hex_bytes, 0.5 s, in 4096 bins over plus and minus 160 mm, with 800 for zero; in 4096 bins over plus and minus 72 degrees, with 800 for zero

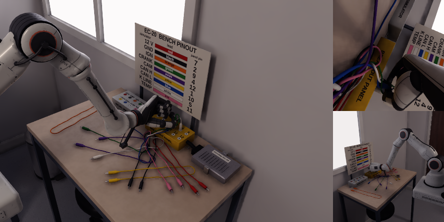R 87 698 947, 96 26 8, -8 0 100, 0, tips 25 54 155, 26 78 157, 9 64 89, -14 62 79, -32 60 72. Base. Camera 778, 4 57 82, 100 -6 0

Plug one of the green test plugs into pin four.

85380E812800800800FFF8048507D68117B27CE8007F97FE8027F2804800800800800800800
